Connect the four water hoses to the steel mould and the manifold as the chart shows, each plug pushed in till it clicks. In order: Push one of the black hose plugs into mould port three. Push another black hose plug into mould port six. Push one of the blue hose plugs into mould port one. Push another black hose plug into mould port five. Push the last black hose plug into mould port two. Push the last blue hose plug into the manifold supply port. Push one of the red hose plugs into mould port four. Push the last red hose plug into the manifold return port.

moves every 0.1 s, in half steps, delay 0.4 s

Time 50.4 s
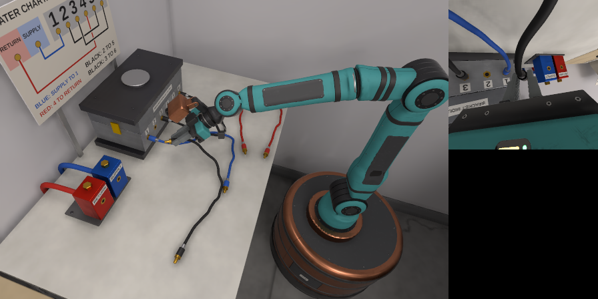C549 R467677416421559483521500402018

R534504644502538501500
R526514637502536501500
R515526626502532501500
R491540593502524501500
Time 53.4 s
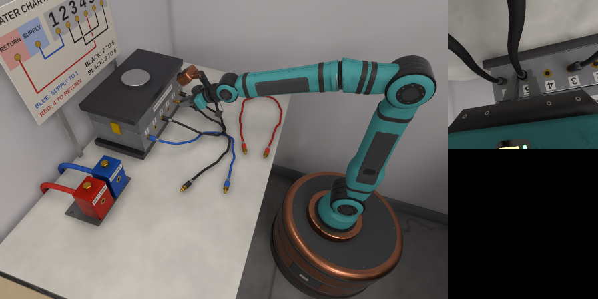C549 R467686472422557525469500405018

R480496507
hold
R495498502
R507498498
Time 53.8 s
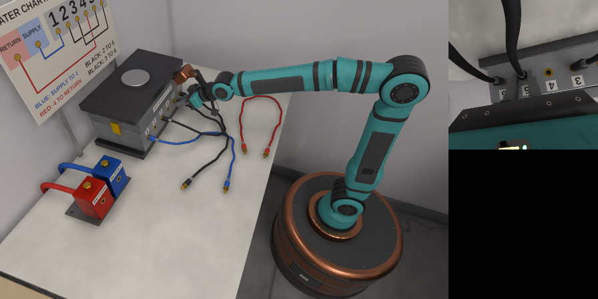C549 R464686473423558525469500405018

R509498499
hold
hold
R503496499
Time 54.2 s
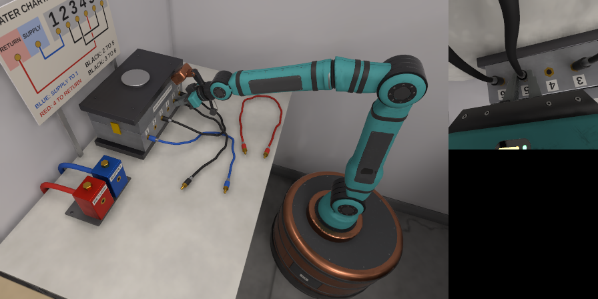C549 R463686474423558525469500405017

hold
hold
hold
hold
